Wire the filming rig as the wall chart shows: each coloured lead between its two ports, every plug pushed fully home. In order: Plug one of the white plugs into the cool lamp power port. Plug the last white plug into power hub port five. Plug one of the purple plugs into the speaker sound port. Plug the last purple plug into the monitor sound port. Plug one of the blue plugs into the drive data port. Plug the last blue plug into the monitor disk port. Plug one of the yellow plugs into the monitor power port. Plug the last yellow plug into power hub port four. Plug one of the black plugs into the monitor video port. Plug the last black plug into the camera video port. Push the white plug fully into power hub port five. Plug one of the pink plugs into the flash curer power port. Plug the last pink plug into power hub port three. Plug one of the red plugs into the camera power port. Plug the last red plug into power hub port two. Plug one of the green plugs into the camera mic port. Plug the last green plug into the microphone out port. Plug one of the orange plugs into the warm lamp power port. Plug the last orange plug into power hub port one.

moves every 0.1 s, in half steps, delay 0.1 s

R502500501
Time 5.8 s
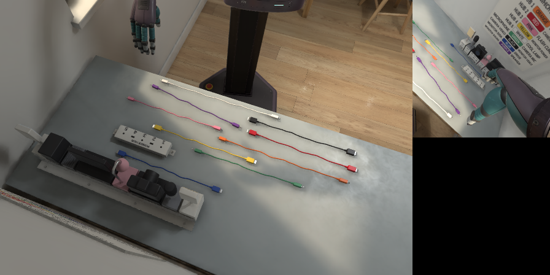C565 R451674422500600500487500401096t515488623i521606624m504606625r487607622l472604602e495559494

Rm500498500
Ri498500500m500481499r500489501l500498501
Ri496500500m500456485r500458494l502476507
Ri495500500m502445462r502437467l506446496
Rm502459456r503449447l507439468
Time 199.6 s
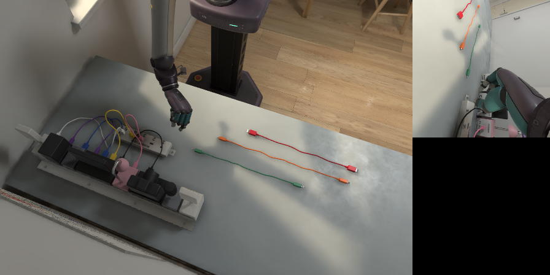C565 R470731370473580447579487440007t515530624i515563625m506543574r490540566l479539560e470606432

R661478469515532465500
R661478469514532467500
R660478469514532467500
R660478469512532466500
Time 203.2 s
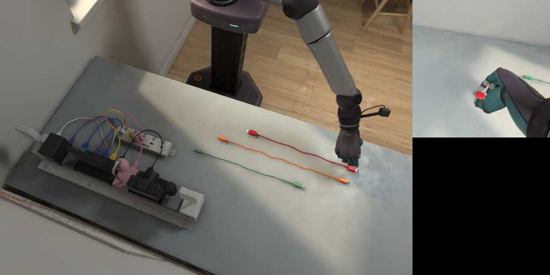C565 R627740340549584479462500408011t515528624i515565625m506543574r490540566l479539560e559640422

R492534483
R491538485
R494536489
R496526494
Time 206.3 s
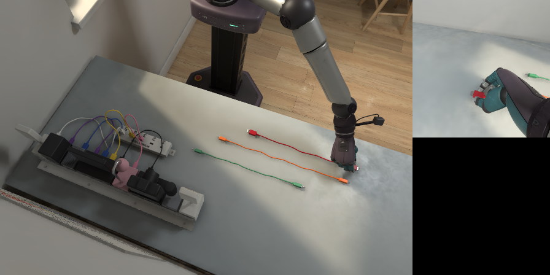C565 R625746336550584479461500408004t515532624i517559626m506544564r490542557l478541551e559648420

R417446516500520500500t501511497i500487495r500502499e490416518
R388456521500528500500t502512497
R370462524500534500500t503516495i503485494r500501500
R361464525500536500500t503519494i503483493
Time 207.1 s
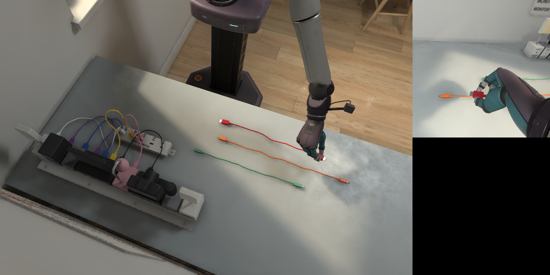C565 R588731342540584464433500426005t515531624i518558625m507545562r490543556l478542551e552621426

R361466525502538501500i504474487
R361466525500538500500
R361466525500536500500
R361466525500536500500
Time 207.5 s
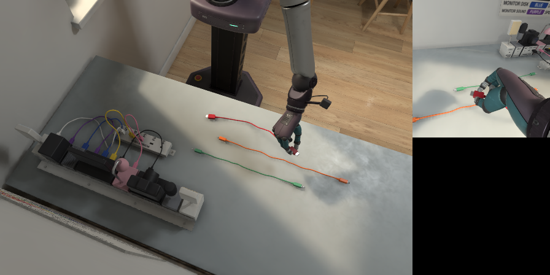C565 R564726345532584456419500442005t515532624i517558625m507545562r490543556l478542551e546611428

R361468525502536501500e461460514
R363468526502536501500
R361466525501536503500t505525491i504476489
R363466524499536502500t505522492i503479491
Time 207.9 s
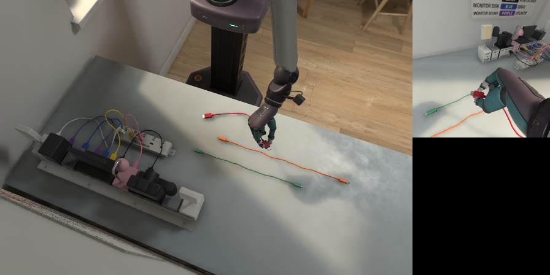C565 R540720349522585451409500460005t515532624i517558625m507545562r490543556l478542551e539604431

R362466523499538502500t503515496i502486495
R362474517500538500500t501513496i502489496
R364482507500536500500
R363496493500536500500t500513496
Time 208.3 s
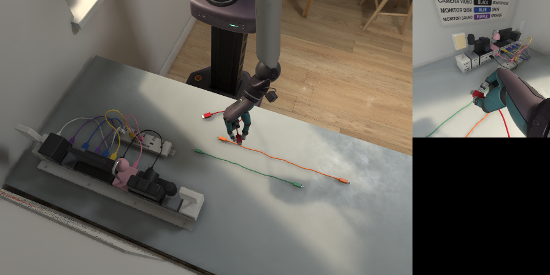C565 R517715352510584448402500480006t518531624i516559625m507545562r490543556l478542551e531599432

R365508481500536500500i502487496e462520466
R363518474502536501500e460532457
R364520467502536501500e455538452
R362522466500536500500
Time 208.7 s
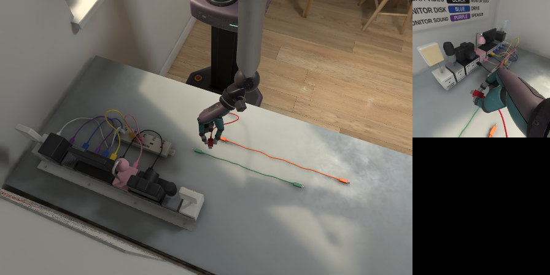C565 R493717348499585447400500501005t518532624i516559626m507545562r490543556l478542551e524601428

R364522467500536500500t499512497
R366522468500536500500
R368522467500536500500
R381528468500532500500
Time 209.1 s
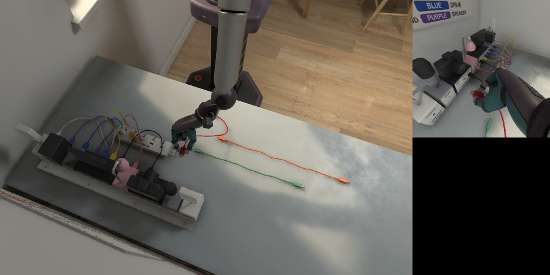C565 R470721342488585449403500522006t517531624i516559626m507545562r490543556l478542551e514608420

R403540467500524500500
R434552467500514500500
R461558470
R479556473e494566469
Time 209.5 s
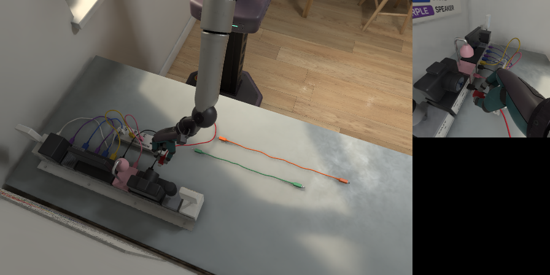C565 R454728336481585451406500535006t517531624i516559626m507545562r490543556l478542551e504619413

R487550479t499515495i503484494e500556476
R492540483497500501500t499512496i502487495e500548480
R495528487
R496518494
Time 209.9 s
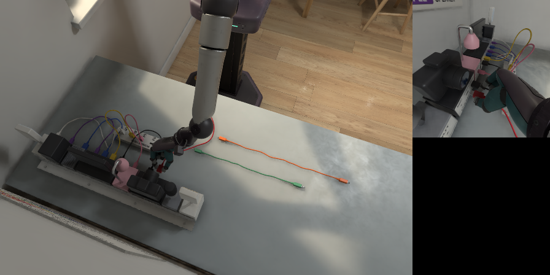C565 R452737332481585451407500536006t516531624i516559625m507545562r490543556l478542551e503629408

hold
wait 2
R499498502
hold
hold
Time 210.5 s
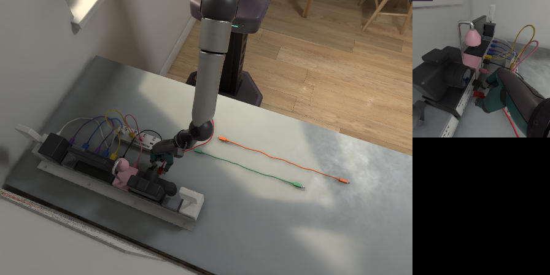C565 R452739331481585451407500536006t516531624i516559625m507545562r490543556l478542551e502631407

R498500499502500501500
R496500494506502502500
R495500491
R495500491504502502500
R494500493
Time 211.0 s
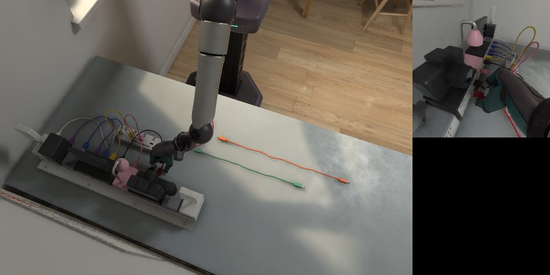C565 R451739330480586453407498537006t516531624i516559625m507545562r490543556l478542551e501633407

R496498494
hold
hold
Rt502514496i502486495
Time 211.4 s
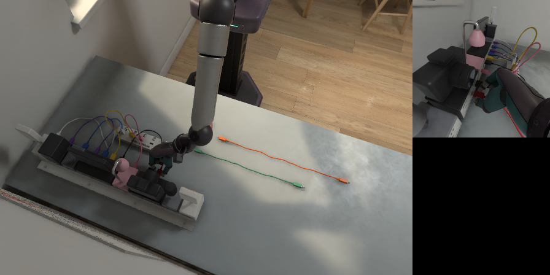C565 R451739329479586453407497537006t515531624i516559625m507545562r490543556l478542551e501634406

Rt502517495i503483494
Rt503520493i504481492
Rt503522492i504478491
R498498499499504502500t503526490i504474488
R502498494499510502500t504526490i503472487
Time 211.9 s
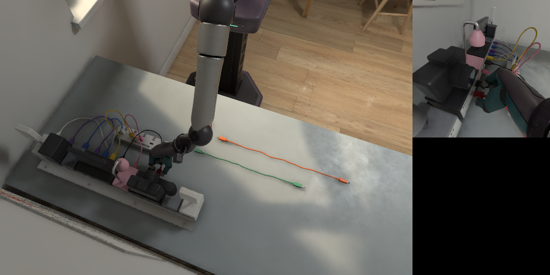C565 R451739329479586453407497537005t515532624i518559626m507545562r490543556l478542551e501634406

R504498491499518502500
R505500489498526499500
R506500487498526499500t506526489i505473487
R505500485498522499500
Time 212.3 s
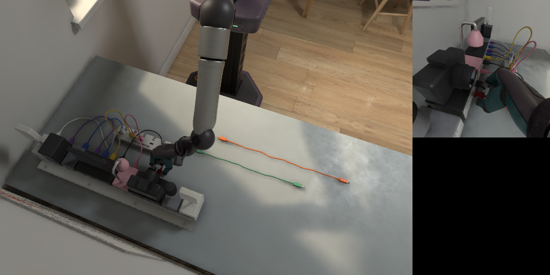C565 R451739329474586456411496545004t514532624i516559626m507545562r490543556l478542551e501638405

R500500485498516499500
R498500484
R495498482498500499500t506524491
R493498486500490500500
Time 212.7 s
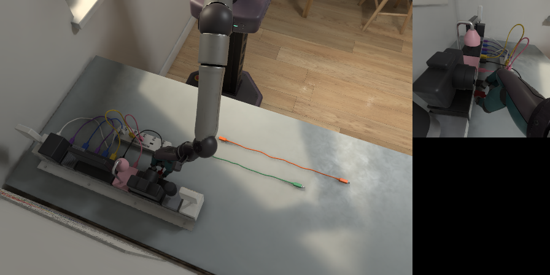C565 R451739327470586458416497555003t514534623i516560626m507545562r490543556l478542551e500643404

R492498488498486499500
Rt508522491
hold
R498498490
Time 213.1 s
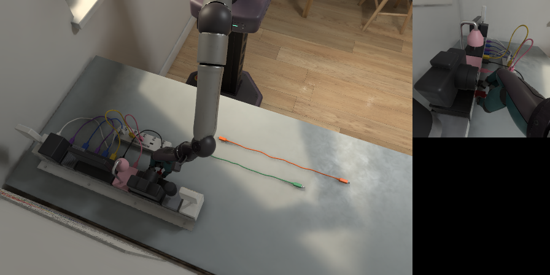C565 R451739326472586457414497551003t512535623i516561626m507545562r490543556l478542551e500642404

hold
R498498490t510522491
Rt508517494i504477491
Rt503506499i501492498
R497498492497496501500t500499500i498501500
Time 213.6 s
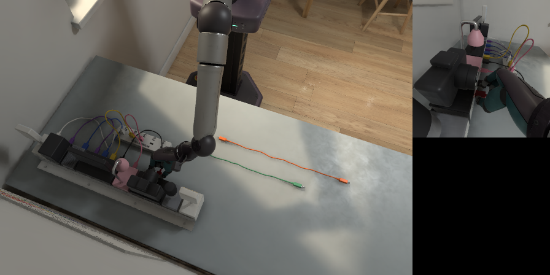C565 R451739327472586457414497550003t514535623i522561626m507545562r490543556l478542551e500642404

R495496491497492501500t498497500i494503500
R497498501498492499500t499495500i498504499
R499498506499490497500t500496500
R498496510499490497500t501497500
